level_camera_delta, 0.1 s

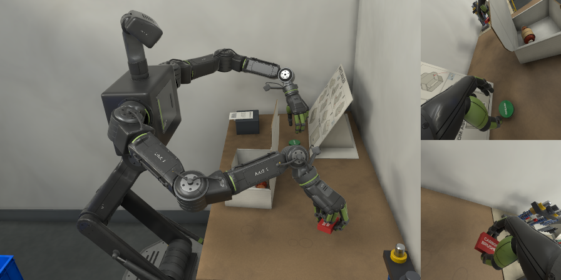R 260 769 849, 0 100 -1, 78 0 -63, 35, tips 15 18 124, 24 68 125, 6 69 125, -10 42 57, -22 41 51. L 281 787 1481, 0 100 0, -29 0 96, 57, tips 15 -11 125, 23 -83 126, 6 -83 125, -10 -40 66, -21 -39 60. Base. Camera 884, -5 48 88, 99 11 0

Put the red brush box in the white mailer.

R461492512501480501485t501513498i499494499m500494498r500500500l500500500 L500500500500500500501t500500500i500500500m500500500l500500500 B500500500
